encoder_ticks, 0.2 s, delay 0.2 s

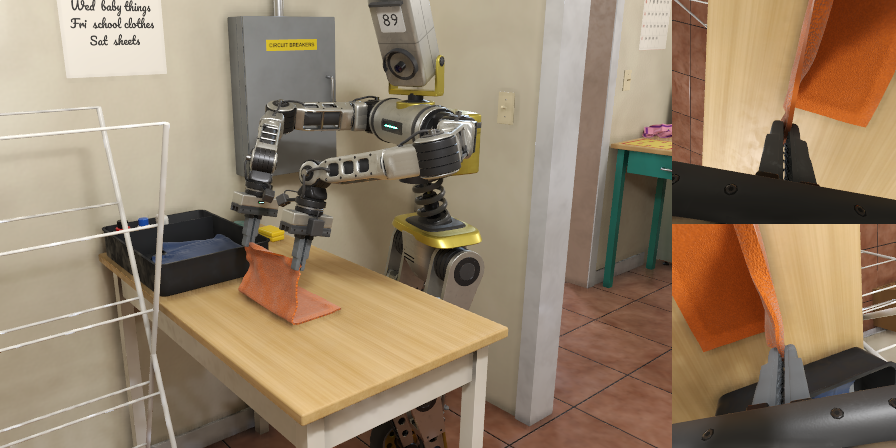R joints 94 7 -107 77 84 -66 -33, 525 22 139, 26 7 -96, 93 25 27, 4. L joints 93 53 -105 110 72 -73 -14, 467 239 140, 26 6 -96, -93 -25 -26, 4. Torso joints 467. Base. Camera 901 1529 631, -36 -89 -28, -92 38 -1
3113,2132,828,2920,3005,1299,1677,4,3103,2655,853,3300,2867,1220,1883,4,467,0,0,2048

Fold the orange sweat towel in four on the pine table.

3108,2179,781,3072,2890,1345,1826,2,3078,2676,800,3415,2730,1239,2019,0,470,0,0,2048
